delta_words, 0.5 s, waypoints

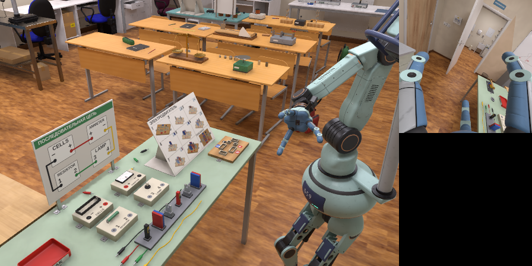R 308 574 963, -37 7 -93, -92 7 37, 142, tips 0 -82 147, 71 41 147, -71 41 147. Base. Camera 1054, 0 51 86, 100 -1 0

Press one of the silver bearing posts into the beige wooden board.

R down 17 away 1 B500500500
